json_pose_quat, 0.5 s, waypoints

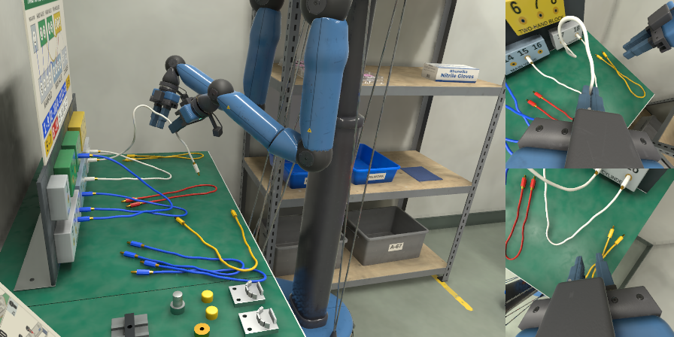R 423 -334 146, 34 30 -89, 67 -74 0, 24. L 383 -118 202, 51 -57 -64, -74 -67 0, 5. Base. Camera 528 1146 613, -29 -87 -39, -96 28 7
{"right": {"position": [0.423, -0.334, 0.146], "rotation": [0.083, -0.908, -0.348, -0.217], "gripper": 0.024}, "left": {"position": [0.383, -0.118, 0.202], "rotation": [0.173, 0.827, -0.370, 0.387], "gripper": 0.005}, "base": [0.000, 0.000, 0.000]}

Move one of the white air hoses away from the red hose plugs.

{"left": {"position": [0.379, -0.118, 0.194], "rotation": [0.162, 0.827, -0.444, 0.304], "gripper": 0.000}, "base": [0.000, 0.000, 0.001]}
